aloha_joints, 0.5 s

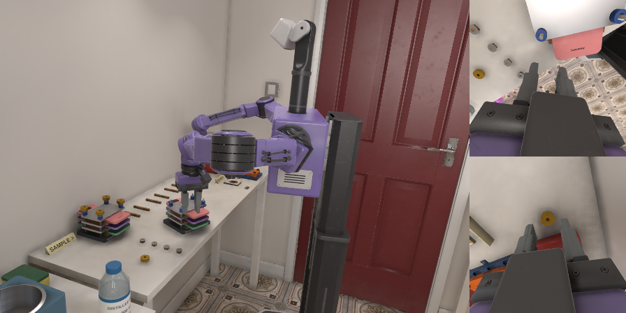R joints 115 73 48 96 -60 -86 -17, 485 -438 54, 0 0 -100, 88 -48 0, 40. L joints 116 66 59 135 -60 -92 35, 363 210 104, 0 -1 -100, -86 -51 1, 30. Torso joints 738. Base. Camera 123 1192 566, 11 -96 -27, -99 -13 6
[2.019, 1.146, 1.037, 2.359, -1.042, -1.611, 0.608, 0.32, 2.015, 1.277, 0.846, 1.680, -1.043, -1.496, -0.290, 0.42, 0.738, 0.000, 0.000, 0.000]

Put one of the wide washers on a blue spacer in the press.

[1.943, 1.418, 0.938, 2.280, -1.232, -1.591, 0.302, 0.32, 2.012, 1.276, 0.845, 1.678, -1.044, -1.492, -0.292, 0.42, 0.739, 0.000, 0.000, 0.000]
